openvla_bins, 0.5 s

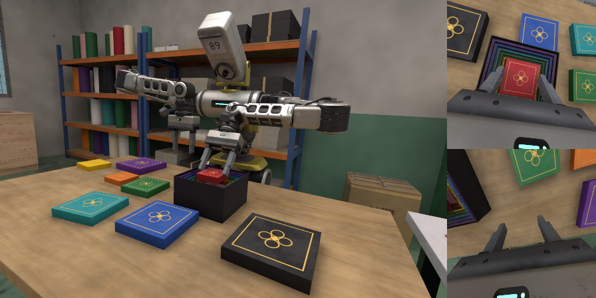R -149 -2 819, -5 98 19, -88 -14 46, 65. L -29 60 655, -33 86 -39, -88 -14 45, 71. Base. Camera 1097, 5 -98 -19

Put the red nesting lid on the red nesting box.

128 128 128 128 128 128 150 128 131 128 128 128 128 156 128 128 128
